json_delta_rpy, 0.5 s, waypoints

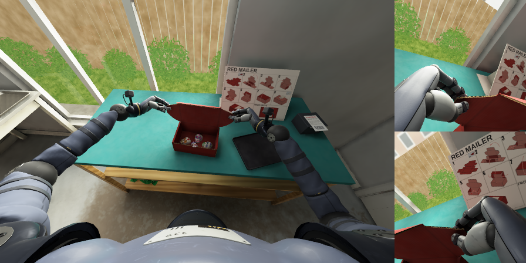R 575 -169 982, 34 83 -44, 93 -37 1, 0, tips 15 38 124, 21 51 125, 4 53 125, -12 55 121, -28 50 110. L 634 149 984, 3 -90 -44, -100 -4 -1, 0, tips 15 -39 124, 21 -53 125, 4 -54 125, -13 -56 121, -27 -51 109. Base. Head 0 53. Camera 125 0 1448, 61 0 -80, 0 -100 0

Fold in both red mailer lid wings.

{"right": {"position": {"x": -4.3, "y": 1.0, "z": 0.9}, "rotation": {"roll": 0.0, "pitch": 0.0, "yaw": -2.5}, "thumb": {"thumb_x": 1.0, "thumb_y": 8.1, "thumb_z": -2.0}, "index": {"index_x": -0.2, "index_y": -5.9, "index_z": -2.2}, "middle": {"middle_x": 0.1, "middle_y": -2.1, "middle_z": -0.9}, "ring": {"ring_x": 0.0, "ring_y": 0.3, "ring_z": 0.3}, "little": {"little_x": 0.1, "little_y": -0.1, "little_z": 0.0}}, "left": {"position": {"x": -3.5, "y": 0.1, "z": -0.3}, "rotation": {"roll": 0.0, "pitch": 0.0, "yaw": 3.0}, "thumb": {"thumb_x": 0.9, "thumb_y": -9.6, "thumb_z": -3.7}, "index": {"index_x": -0.3, "index_y": 4.9, "index_z": -1.8}, "middle": {"middle_x": 0.2, "middle_y": 2.1, "middle_z": -1.5}, "ring": {"ring_x": -0.1, "ring_y": 2.0, "ring_z": -0.4}, "little": {"little_x": 0.0, "little_y": 0.1, "little_z": 0.0}}, "head": {"pan": 0.2, "tilt": -0.1}}
